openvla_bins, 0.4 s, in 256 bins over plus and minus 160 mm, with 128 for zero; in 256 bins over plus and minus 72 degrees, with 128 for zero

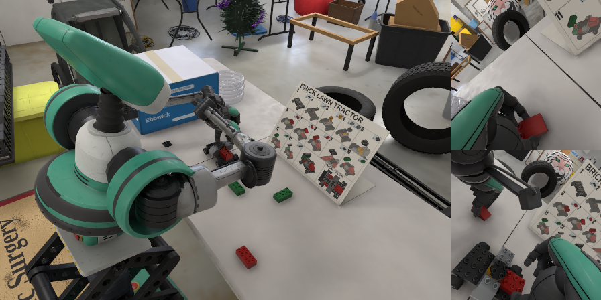R 5 -24 1326, -3 80 61, 84 -31 45, 29, tips 15 16 124, 15 77 125, 6 44 74, -10 41 64, -22 39 58. L 25 -92 1531, -1 79 61, -84 32 -43, 14, tips 15 -25 124, 16 -66 125, 6 -44 72, -9 -40 64, -21 -39 58. Base. Camera 1629, 1 -79 -62

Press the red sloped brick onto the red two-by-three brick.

127 127 127 128 128 128 77 128 128 128 128 128 128 128 128 128 128 127 129 128 128 129 128 128 128 128 128 128 0 128 128 128 128 129 128 128 128 125 127 128 125 128 128 127 128 128 128
